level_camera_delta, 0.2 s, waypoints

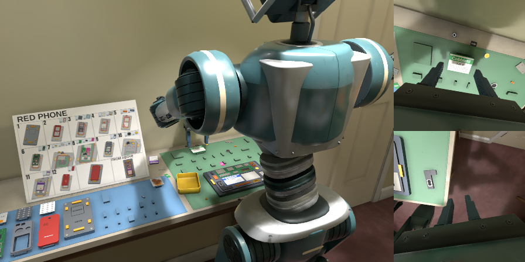R 419 576 1017, 0 100 0, 70 0 72, 27. L 2 611 1147, 0 100 -1, 92 0 39, 71. Base. Camera 656, 0 44 90, 100 0 0

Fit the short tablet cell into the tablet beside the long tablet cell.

R500500500 L500511500501500500500 B500500500
